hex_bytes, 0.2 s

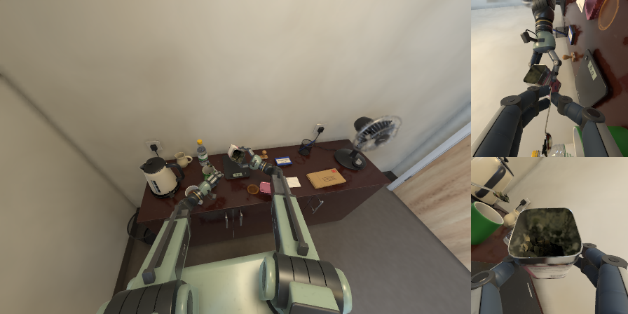R 22 698 678, -85 -7 53, 37 -79 48, 67, tips 0 -45 145, 12 39 147, -12 38 147. L -87 726 539, 66 -3 75, -6 99 10, 0, tips 0 9 144, 12 -5 146, -12 -5 146. Camera 870, 0 73 68, 100 0 0

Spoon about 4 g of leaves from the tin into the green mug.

7B58017747CB73E8D595D8008008008008008008008008007F082D8147887D76C7FFE800800800800800800800800800
